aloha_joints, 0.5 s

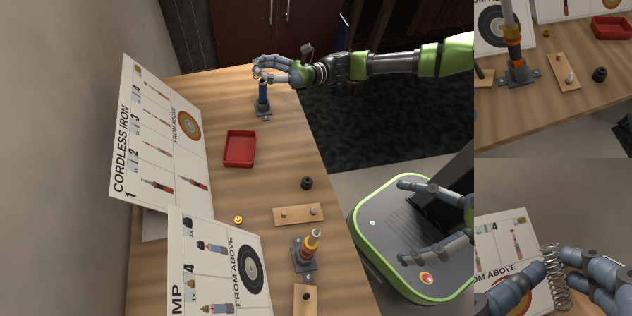R joints 58 -9 79 115 -61 -29, 438 -570 184, 70 -70 12, -69 -71 -13, 13, tips 0 -14 145, 12 14 147, -12 18 146. L joints -17 -9 104 63 -81 35, 459 -58 167, 55 -61 -57, -75 -66 0, 126, tips 0 75 145, 12 -74 147, -12 -74 147. Torso joints 716. Camera 786 -54 682, -23 -50 -84, -84 53 -9
[-0.297, -0.158, 1.821, 1.092, -1.408, 0.604, 1.00, 0.000, 0.075, 0.145, 0.012, -0.074, 0.147, -0.012, -0.074, 0.147, 1.015, -0.158, 1.374, 2.007, -1.065, -0.512, 0.10, 0.000, -0.014, 0.145, 0.012, 0.014, 0.147, -0.012, 0.018, 0.146, 0.716]

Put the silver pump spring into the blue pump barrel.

[-0.297, -0.158, 1.821, 1.092, -1.409, 0.604, 1.00, 0.000, 0.075, 0.145, 0.012, -0.074, 0.147, -0.012, -0.074, 0.147, 1.067, -0.176, 1.350, 2.010, -1.131, -0.529, 0.00, 0.000, -0.008, 0.143, 0.012, 0.008, 0.145, -0.012, 0.013, 0.144, 0.716]
